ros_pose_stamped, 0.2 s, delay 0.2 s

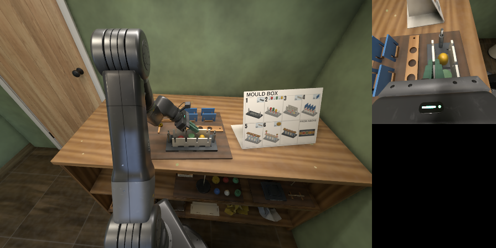R 336 -413 942, -41 -60 -69, -83 56 1, 5. Base. Head -34 42. Camera -100 -49 1489, 61 -42 -67, -57 -82 0
pose: {position: {x: 0.3357, y: -0.4128, z: 0.9419}, orientation: {x: 0.434, y: -0.810, z: 0.184, w: 0.350}}
gripper: {position: 0.0051}
base: {forward: 0.0000, left: 0.0000, turn_left: 0.000}
head: {pan: -0.601, tilt: 0.731}

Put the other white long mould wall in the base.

pose: {position: {x: 0.3363, y: -0.4135, z: 0.9377}, orientation: {x: 0.433, y: -0.809, z: 0.184, w: 0.352}}
gripper: {position: 0.0001}
base: {forward: -0.0002, left: 0.0000, turn_left: 0.000}
